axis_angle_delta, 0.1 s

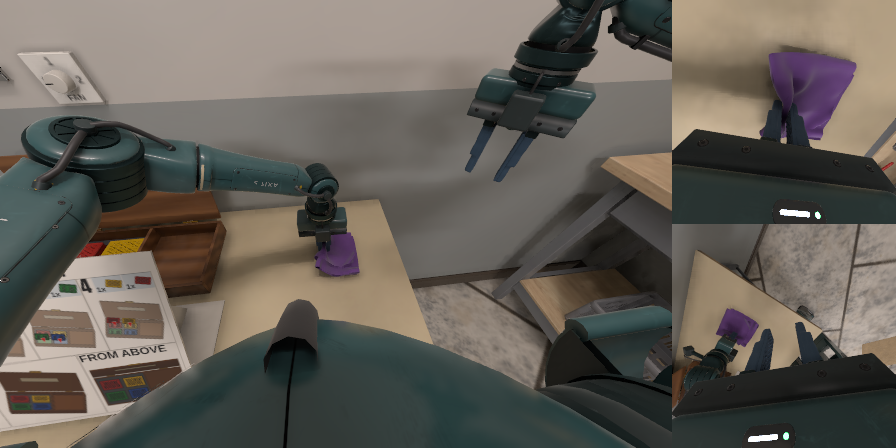R 373 -287 326, 0 1 -100, -71 -71 0, 32. L 462 -29 48, 1 0 -100, -5 -100 0, 8. Base. Head -8 48. Camera 107 -11 527, 66 -9 -74, -14 -99 0

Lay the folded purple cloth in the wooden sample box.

right position: 0.0 0.0 0.0
left position: 0.0 -0.5 4.0; rotation: 0.29 0.94 0.21 0.2; gripper: 0.4
base: 0.0 0.0 0.0
head: 0.1 0.0
